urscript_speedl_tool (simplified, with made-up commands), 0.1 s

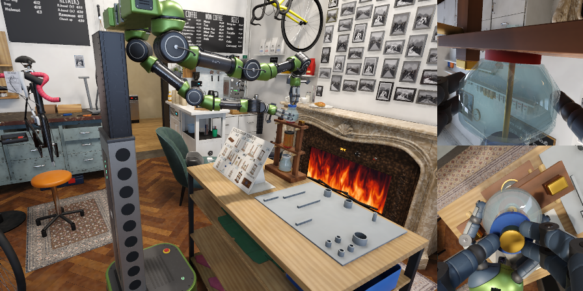R 438 193 1469, 2 100 2, 3 1 -100, 19, tips 0 -18 145, 12 17 146, -12 18 147. L 437 274 1469, 94 21 -27, 28 0 96, 80, tips 0 48 145, 12 -49 146, -12 -48 146. Base. Camera 657, 1 31 95, 100 -2 0

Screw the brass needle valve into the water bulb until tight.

right: speedl(in_tool([0.003, 0.001, 0.003, -0.06, 0.00, 1.68]), a=5)
right: rq_move(252)
right: set_thumb([0.000, 0.028, -0.012])
right: set_index([0.000, -0.018, -0.005])
right: set_middle([0.000, -0.020, -0.008])
left: speedl(in_tool([0.000, 0.000, 0.000, 0.00, 0.00, 0.00]), a=5)
left: rq_move(123)
left: set_thumb([0.000, 0.000, 0.000])
left: set_index([0.000, 0.000, 0.000])
left: set_middle([0.000, 0.000, 0.000])
set_base([0.000, 0.000, 0.00])
